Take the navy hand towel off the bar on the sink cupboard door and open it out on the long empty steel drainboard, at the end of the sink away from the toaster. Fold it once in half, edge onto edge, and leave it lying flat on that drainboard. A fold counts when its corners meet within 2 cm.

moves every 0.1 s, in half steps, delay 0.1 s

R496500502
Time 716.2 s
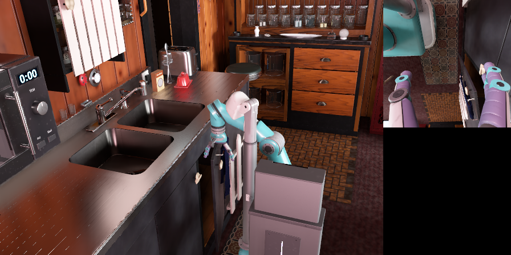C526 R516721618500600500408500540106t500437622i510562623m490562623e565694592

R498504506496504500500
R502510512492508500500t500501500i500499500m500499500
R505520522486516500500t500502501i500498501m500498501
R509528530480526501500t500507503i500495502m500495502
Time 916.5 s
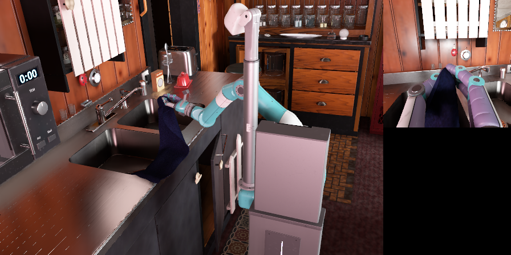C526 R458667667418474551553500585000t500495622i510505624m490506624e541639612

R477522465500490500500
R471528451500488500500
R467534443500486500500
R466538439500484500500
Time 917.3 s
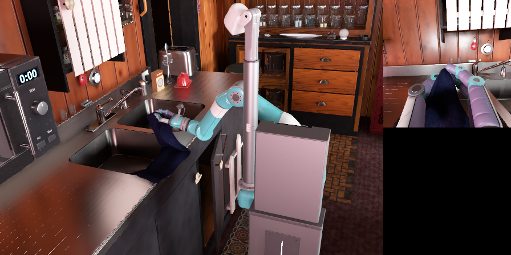C526 R448680645410475535536500593000t500495622i510505624m490506624e533646607

R473556451500488498500
R475550455500488500500
R481540467500492500500
R485530478500494498500
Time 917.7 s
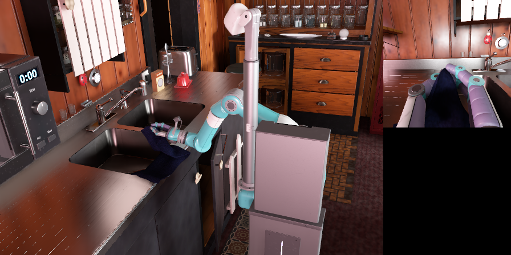C526 R444691634407476528529500596000t500495622i510505624m490506624e528653605

R490516490
hold
hold
hold
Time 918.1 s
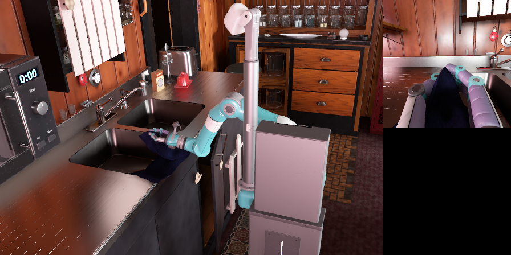C526 R443694632406476526527500596000t500495622i510505624m490506624e527654604

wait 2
R496504502
R496506500
R496510492500498500500
R498518484500494500500
R503528472498492498500
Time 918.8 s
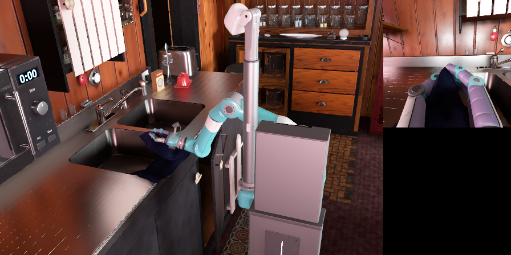C526 R443694630406476525526500597000t500495622i510505624m490506624e527655604

R505536460498488496500
R507540452500486496500
R509542452500486496500
R509542452500486496500
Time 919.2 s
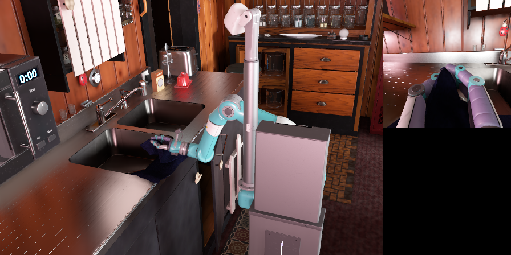C526 R446701621404479517518500598000t500495622i510505624m490506624e525657602

R507544452498486494500
R507542456498486492500
R507540458500486492500
R503540462500486492500
